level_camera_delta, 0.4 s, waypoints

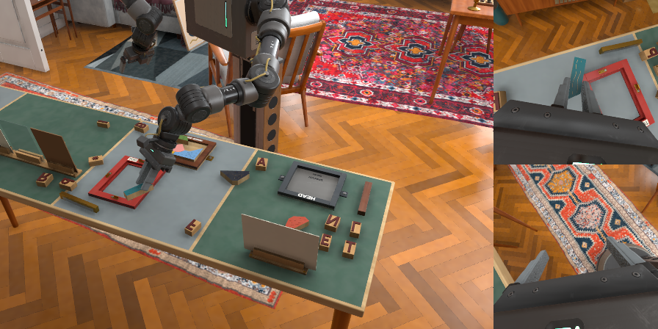R -464 870 1760, -37 82 44, 76 0 64, 110. L -296 868 1004, -48 81 -35, -59 0 81, 22. Base. Camera 959, 0 62 78, 100 0 0

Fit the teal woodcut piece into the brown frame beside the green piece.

R500499498500500500500 L502500498500500500494 B500500487
